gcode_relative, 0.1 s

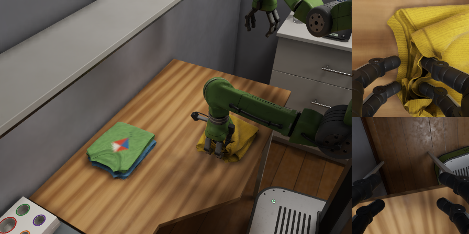R 371 -440 182, 0 0 -100, -95 31 0, 69, tips 18 -43 146, 18 42 147, -18 42 147, -18 -43 147. L 372 119 31, -2 -13 -99, -13 -98 13, 24, tips 19 20 146, 18 -20 146, -18 -20 147, -18 20 146. Base. Camera 209 790 802, 31 -67 -68, -92 -39 -4

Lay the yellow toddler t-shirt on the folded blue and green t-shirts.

T1 G91 G1 X0.0 Y0.0 Z0.0 A0.0 B0.0 C0.0 S69.5
T2 G91 G1 X0.3 Y1.0 Z-0.3 A0.8 B-0.2 C0.0 S26.5
